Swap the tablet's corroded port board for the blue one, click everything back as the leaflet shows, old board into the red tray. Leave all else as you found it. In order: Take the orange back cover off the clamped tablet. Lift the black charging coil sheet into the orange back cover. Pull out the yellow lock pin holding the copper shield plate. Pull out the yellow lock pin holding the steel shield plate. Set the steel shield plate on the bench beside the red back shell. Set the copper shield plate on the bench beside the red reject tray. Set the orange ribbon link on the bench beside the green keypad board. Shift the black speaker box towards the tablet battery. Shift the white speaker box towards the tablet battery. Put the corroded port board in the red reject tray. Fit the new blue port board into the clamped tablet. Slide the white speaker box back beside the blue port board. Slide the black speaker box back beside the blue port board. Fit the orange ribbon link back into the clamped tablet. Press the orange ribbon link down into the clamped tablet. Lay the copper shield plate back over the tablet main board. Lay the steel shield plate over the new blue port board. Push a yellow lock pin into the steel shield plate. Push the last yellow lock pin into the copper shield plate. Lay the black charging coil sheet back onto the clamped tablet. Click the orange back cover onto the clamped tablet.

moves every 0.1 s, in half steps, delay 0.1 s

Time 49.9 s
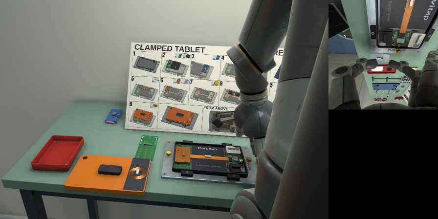C527 R562606388525597501509497600027t500474657i530620661m500524660r470625656e540473313

R405500532
R404500530i500504496
R405500532498500501500
R405500532
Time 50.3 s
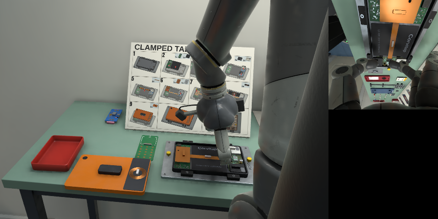C527 R541606395525597499509498600026t500474657i530621660m500524660r470625657e535474320

R405502532499500503500i500505496
R412504529499500503500i500503497
R437514520i500503497
R464524512i500501499
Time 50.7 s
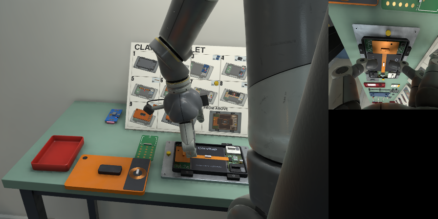C527 R521607401525597498509500600026t500474657i530624658m500524660r470625657e529477329

R485526507
R496520502
R500512500
hold
